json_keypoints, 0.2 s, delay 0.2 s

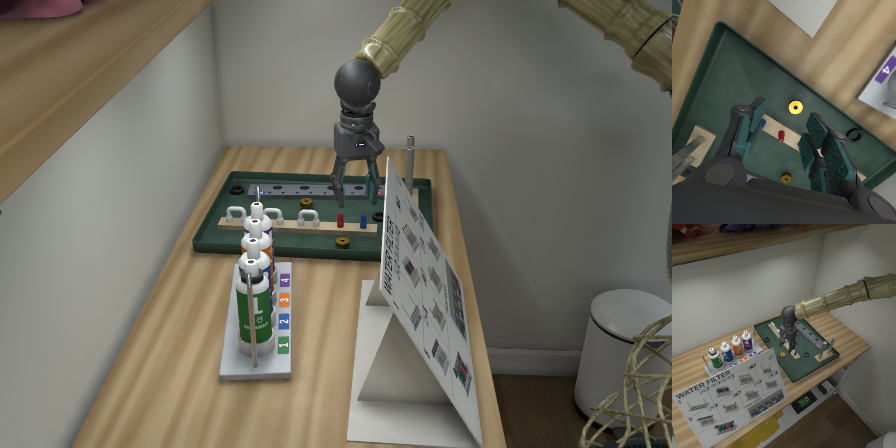R 747 -237 927, 1 0 -100, 98 19 1, 54. Base. Camera 815 1047 1557, -2 -88 -48, -100 2 0
{"arm": {"points": [745.9, -237.2, 1047.0, 710.5, -244.3, 926.7, 782.9, -230.2, 927.2]}, "base": [0.0, 0.0, 0.000]}

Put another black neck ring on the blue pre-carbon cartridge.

{"arm": {"points": [702.0, -322.4, 1012.2, 667.4, -334.5, 892.1, 737.3, -310.9, 892.2]}, "base": [-0.2, 0.0, 0.000]}
